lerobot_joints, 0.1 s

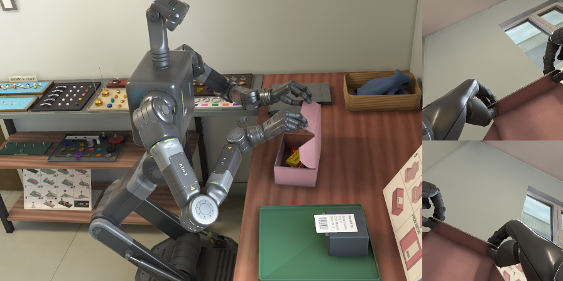R joints 35 38 -60 131 -49 -61 86, 483 -71 230, 89 26 -37, 39 -4 92, 0, tips 15 40 123, 24 52 126, 6 51 125, -10 42 56, -22 42 51. L joints 31 39 -51 129 -44 -50 82, 499 88 230, 88 -28 -38, -39 3 -92, 0, tips 15 -41 123, 24 -52 125, 4 -53 124, -10 -42 56, -22 -42 51. Torso joints 271. Base. Camera 488 -1522 1083, -18 83 -52, 98 15 -10
{"right_j1.pos": 35.2, "right_j2.pos": 37.5, "right_j3.pos": -59.7, "right_j4.pos": 130.9, "right_j5.pos": -48.6, "right_j6.pos": -60.5, "right_j7.pos": 85.9, "right_grip.pos": 0, "right_thumb_x.pos": 15.2, "right_thumb_y.pos": 40.0, "right_thumb_z.pos": 123.5, "right_index_x.pos": 24.2, "right_index_y.pos": 51.6, "right_index_z.pos": 126.0, "right_middle_x.pos": 5.8, "right_middle_y.pos": 51.3, "right_middle_z.pos": 124.8, "right_ring_x.pos": -10.0, "right_ring_y.pos": 42.1, "right_ring_z.pos": 56.1, "right_little_x.pos": -22.0, "right_little_y.pos": 42.1, "right_little_z.pos": 50.7, "left_j1.pos": 31.1, "left_j2.pos": 39.3, "left_j3.pos": -51.0, "left_j4.pos": 129.4, "left_j5.pos": -44.1, "left_j6.pos": -50.0, "left_j7.pos": 82.1, "left_grip.pos": 0, "left_thumb_x.pos": 14.8, "left_thumb_y.pos": -40.8, "left_thumb_z.pos": 123.5, "left_index_x.pos": 24.0, "left_index_y.pos": -52.4, "left_index_z.pos": 125.2, "left_middle_x.pos": 4.1, "left_middle_y.pos": -52.7, "left_middle_z.pos": 124.2, "left_ring_x.pos": -10.1, "left_ring_y.pos": -42.4, "left_ring_z.pos": 55.9, "left_little_x.pos": -21.9, "left_little_y.pos": -41.6, "left_little_z.pos": 50.6, "t1.pos": 270.9, "forward.pos": 0.0, "left.pos": 0.0, "turn_left.pos": 0.0}

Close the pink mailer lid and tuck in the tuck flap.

{"right_j1.pos": 43.9, "right_j2.pos": 36.4, "right_j3.pos": -56.2, "right_j4.pos": 134.8, "right_j5.pos": -20.6, "right_j6.pos": -71.4, "right_j7.pos": 75.7, "right_grip.pos": 0, "right_thumb_x.pos": 18.9, "right_thumb_y.pos": 72.6, "right_thumb_z.pos": 106.3, "right_index_x.pos": 17.8, "right_index_y.pos": 30.2, "right_index_z.pos": 115.2, "right_middle_x.pos": 4.1, "right_middle_y.pos": 35.2, "right_middle_z.pos": 114.6, "right_ring_x.pos": -10.5, "right_ring_y.pos": 41.6, "right_ring_z.pos": 56.7, "right_little_x.pos": -21.5, "right_little_y.pos": 41.7, "right_little_z.pos": 51.0, "left_j1.pos": 43.7, "left_j2.pos": 40.4, "left_j3.pos": -51.8, "left_j4.pos": 132.7, "left_j5.pos": -13.7, "left_j6.pos": -63.0, "left_j7.pos": 69.9, "left_grip.pos": 0, "left_thumb_x.pos": 19.6, "left_thumb_y.pos": -73.6, "left_thumb_z.pos": 105.6, "left_index_x.pos": 18.6, "left_index_y.pos": -33.3, "left_index_z.pos": 115.4, "left_middle_x.pos": 5.2, "left_middle_y.pos": -37.9, "left_middle_z.pos": 115.6, "left_ring_x.pos": -10.2, "left_ring_y.pos": -42.6, "left_ring_z.pos": 55.8, "left_little_x.pos": -21.2, "left_little_y.pos": -40.8, "left_little_z.pos": 51.3, "t1.pos": 270.9, "forward.pos": -0.2, "left.pos": -0.1, "turn_left.pos": 0.0}
